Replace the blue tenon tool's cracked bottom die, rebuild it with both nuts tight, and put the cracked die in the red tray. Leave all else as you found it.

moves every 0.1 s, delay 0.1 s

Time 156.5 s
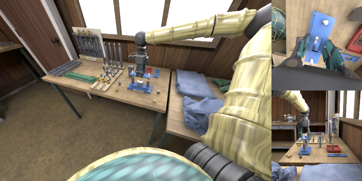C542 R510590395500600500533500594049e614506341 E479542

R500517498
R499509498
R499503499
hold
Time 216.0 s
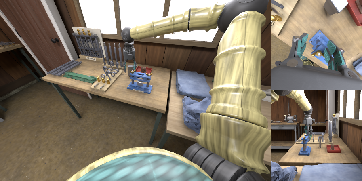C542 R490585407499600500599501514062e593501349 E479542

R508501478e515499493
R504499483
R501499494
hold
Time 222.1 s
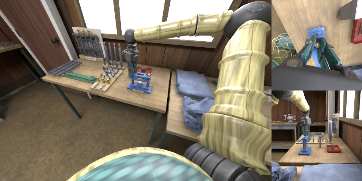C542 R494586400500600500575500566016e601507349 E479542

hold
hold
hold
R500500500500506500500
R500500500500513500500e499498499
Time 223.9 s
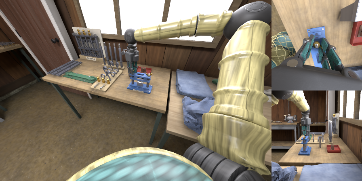C542 R494586400500600500568500573025e601508350 E479542

R500500499500496500500
hold
hold
hold
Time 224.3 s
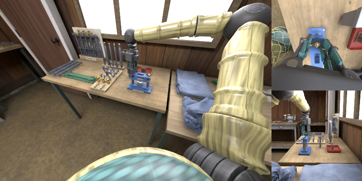C542 R494586400500600500560500580049e602508350 E479542

hold
hold
R500488500e501500499
R500476499500498500500
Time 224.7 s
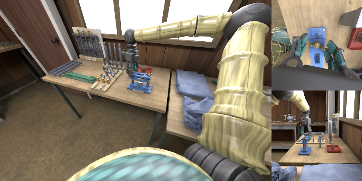C542 R494585400500600500561500580062e602508350 E479542

R504476498500491500500
R509485496500481500500
R515493495500468500500e518512498
R520497494500458500500e523518498
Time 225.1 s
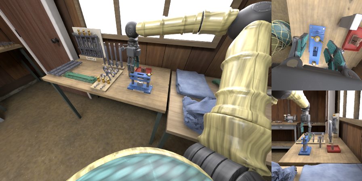C542 R497577399500600500543500590062e605508348 E479542

R523500492499454499500e525520497
R523500492500452499500e525520496
R523500492500451500500e525520495
R523499492499451500500e524518494
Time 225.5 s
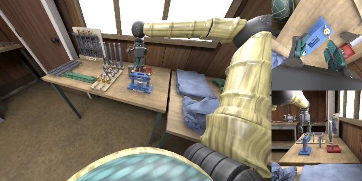C542 R507576396500600501474500597062e615516347 E479542

R523499491499451500500e523519494
R523499492500451500500e522519493
R523500492500452499500e521518493
R522500492500454499500e519517493
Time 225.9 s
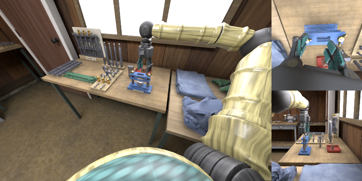C542 R517576392500600500416500555062e626524344 E479542

R518501493500460500500e516515493
R514503495499469500500e512511494
R508512497499481499500e508511498
R502521498500492499500
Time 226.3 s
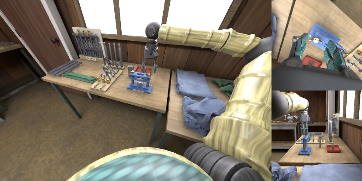C542 R525577390500600500400500503062e633531340 E479542

R500521499500498500500
R500513500500500500460
R500506500500501500460
R499501500500500500460
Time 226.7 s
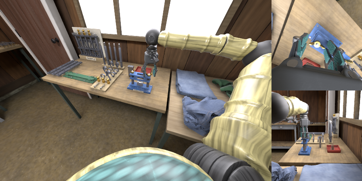C542 R525585390500600500400500500054e634534341 E479542

R499500499500500500463
hold
hold
hold
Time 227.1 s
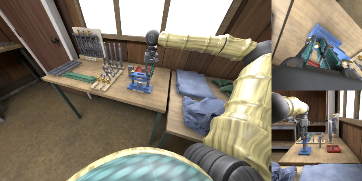C542 R525585390500600500400500500015e635534341 E479542

hold
R500499500500519500500
R500499500500537500500
R500499500501544500500e500495498
R500499500501546499500
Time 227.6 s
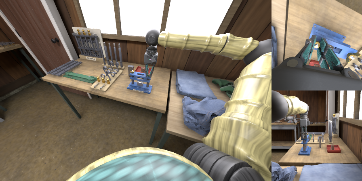C542 R525585390500600500406500534015e635533340 E479542

R500499501500546500500
R499499501500546500500e499495498
R499500500501547500500
R500500501501547500500
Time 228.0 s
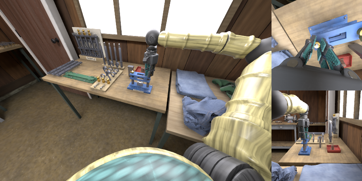C542 R525585390500600500447500585016e634530340 E479542

R500500501500547500500e499493498
R500500501500546500500
R500500501500547500500e498493498
R499500501500546499500
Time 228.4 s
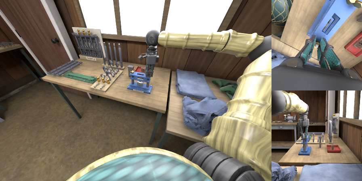C542 R525585390500600500510500599016e634528338 E479542

R499500501500537499500
R500499501500528500500e499496499
R500499501500524500500
R500499501500523500500
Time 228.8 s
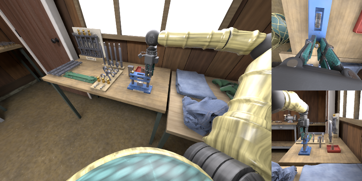C542 R525586390500600500554500584016e633525338 E479542

R499499501500518500500
R499499501500513500500
R500499501501511500500
R500499501501510500500
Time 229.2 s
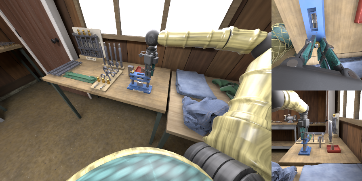C542 R525586390500600500570500572016e633524337 E479542

R500499501500510500500
R500499501500510500500e500501500
R499499501501510500500
R500499501501510500500
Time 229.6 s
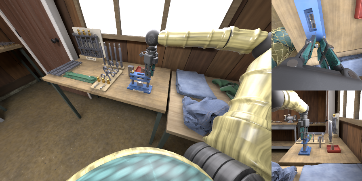C542 R525585390500600500576500565016e633523337 E479542

R500499501500511500500
R500499501500511500500
R500499501501510500500
R500499501501511500500
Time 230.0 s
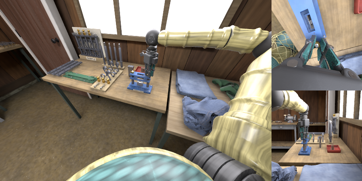C542 R525585390500600500582500557016e633523337 E479542

R500499501500516500500
R499499500500521499500e499497500
R499499500500523499500
R499499500500523500500
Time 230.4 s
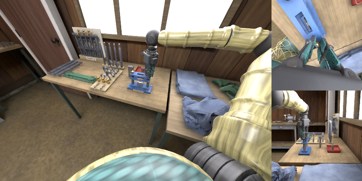C542 R525585390500600500592500539016e633522336 E479542

R500499501500525500500
R499500500500500500500
hold
hold
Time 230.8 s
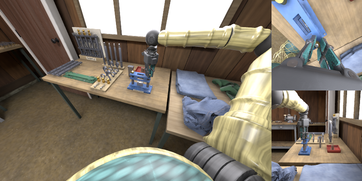C542 R525586390500600500594500534015e633521336 E479542

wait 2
R500500500500502500510
R500500500500496500509
R499500500500489500500e501505502
R499500500500485500500
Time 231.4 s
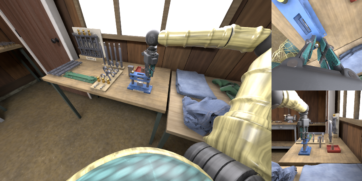C542 R525585390500600500593500537018e633521336 E479542

R500500500500486500538
R500499499500491500500
R499499499
hold
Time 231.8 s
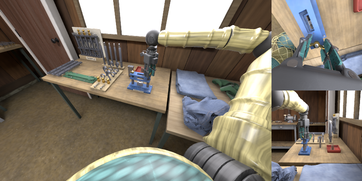C542 R525585390500600500583500555050e633523336 E479542

hold
hold
R500487499
R498476502500499500500
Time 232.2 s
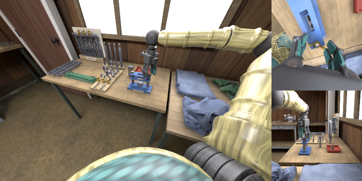C542 R525585389500600500583500555061e633523336 E479542

R490477511500495500500e488491506
R481485524500491499500e477490515
R474494536500487499500e467489522
R469498542500484500492e461490525
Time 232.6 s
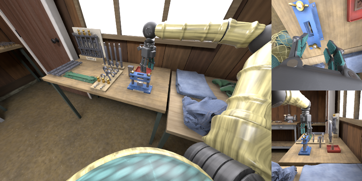C542 R520577397500600499578500563061e628519339 E479542

R466500545501483500500e457494527
R466501545501483500500e456497526
R466501546501483500500e455499525
R466501546501482501500e454502525
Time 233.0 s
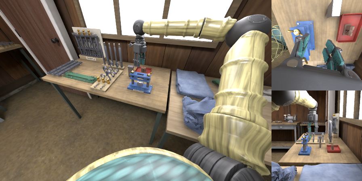C542 R506576416501600499559500580053e609516350 E479542

R466502545501482501500e454505524
R468505543501484500500e455508522
R475516533501488500500
R484527522501492500500
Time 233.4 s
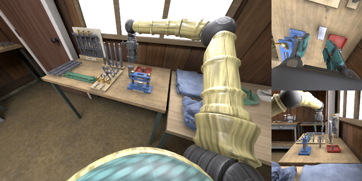C542 R492578435500600499538501592053e589518361 E479542

R494525511502496501500
R498516503
R500506499501500500500
hold
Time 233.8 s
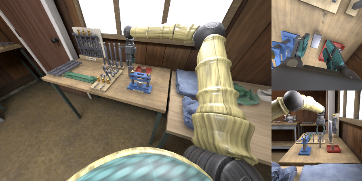C542 R489587439500600500533500594053e583522365 E479542

hold
hold
R500507499
R499515499e503509503
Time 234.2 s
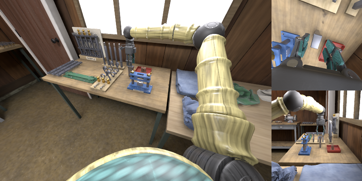C542 R489588439500600500533500594053e583522365 E479542

R500518500
R500517500
R499512499
R499507498
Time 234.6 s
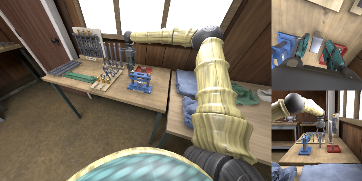C542 R489595439500600500533500594053e584525366 E479542

R500503499
hold
R500500500500500500462
hold
